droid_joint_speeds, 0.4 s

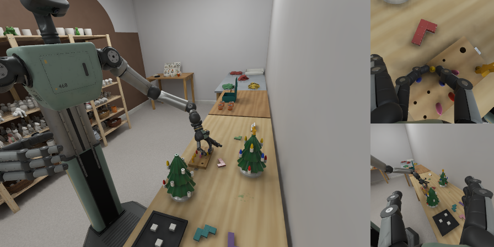R joints 21 63 -7 94 -63 50 132, 534 -280 492, 22 97 -11, 97 -23 -3, 126, tips 0 -75 145, 23 74 147, 0 74 147, -23 74 147. L joints 11 42 -12 64 -48 -14 117, 566 434 39, 48 -26 -83, -47 -88 1, 11, tips 0 16 145, 23 -100 132, 0 -13 147, -23 -102 129. Torso joints 925. Base. Camera 1010 -387 688, -53 73 -42, 83 55 -9

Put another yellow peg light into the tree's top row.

[0.00, 0.00, 0.00, 0.00, 0.00, 0.00, 0.00, 0.00, 0.000, 0.000, 0.000, 0.000, 0.000, 0.000, 0.000, 0.000, 0.000, 0.000, 0.000, 0.000, -0.02, 0.02, 0.03, 0.06, -0.03, -0.02, 0.04, 1.00, 0.000, -0.012, -0.006, 0.000, 0.010, 0.009, 0.000, 0.023, -0.011, 0.000, 0.010, 0.010, 0.000, 0.000, 0.000, 0.000]
